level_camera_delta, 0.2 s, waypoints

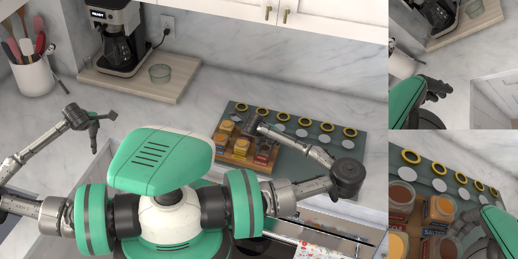R 237 1169 1094, 0 100 0, 73 0 68, 39, tips 15 20 124, 24 74 125, 6 74 125, -10 43 56, -22 42 51. L -349 1037 1019, 0 100 0, 11 0 -99, 96, tips 15 12 123, 21 -106 124, 4 -106 125, -13 -107 122, -28 -104 102. Base. Camera 1258, -1 70 71, 100 2 0

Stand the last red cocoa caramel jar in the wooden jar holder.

R500499500500500500501t500499500i500501500m500501500r500500500l501499500 L500500500
